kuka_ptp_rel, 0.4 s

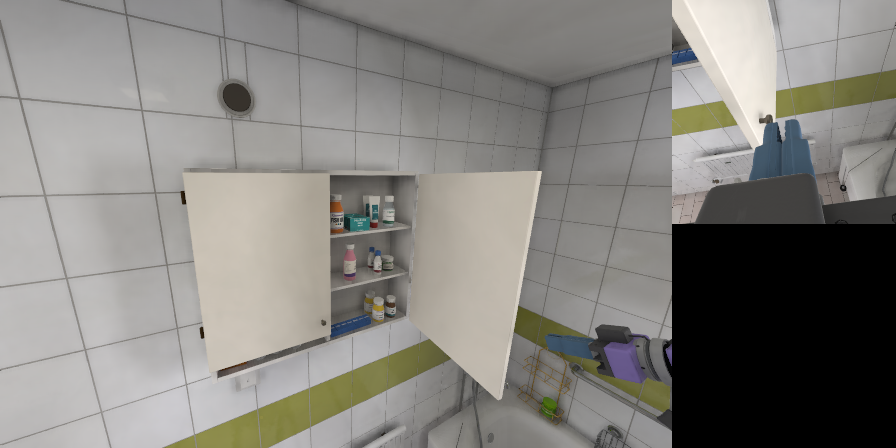R joints 112 11 4 15 -123 -33 85, 45 -571 777, 87 -26 -42, -28 -96 1, 5. Torso joints 332. Base. Camera 39 74 1131, 74 -65 -20, -66 -75 0

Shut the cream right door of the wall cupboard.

PTP_REL {A1 -0.25, A2 -0.05, A3 -0.12, A4 0.11, A5 0.18, A6 0.17, A7 -0.06}
GRIP(7.3)
